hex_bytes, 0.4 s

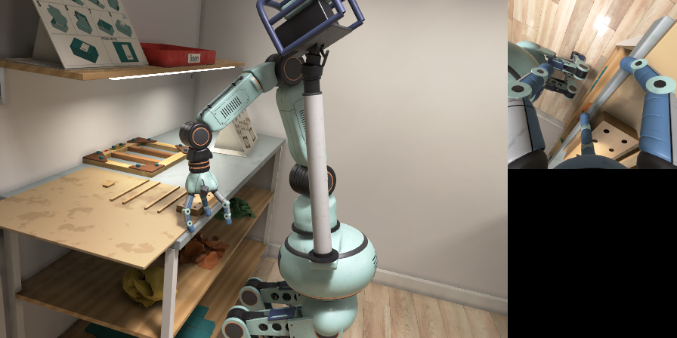R -82 517 1077, 20 98 -6, -94 21 28, 114, tips 0 -70 147, 60 16 147, -61 18 147. Base. Camera 534, 4 31 95, 99 -12 0

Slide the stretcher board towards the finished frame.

7FE8277FE7FD7F08070398008008008328837D67DD8697D2800800800
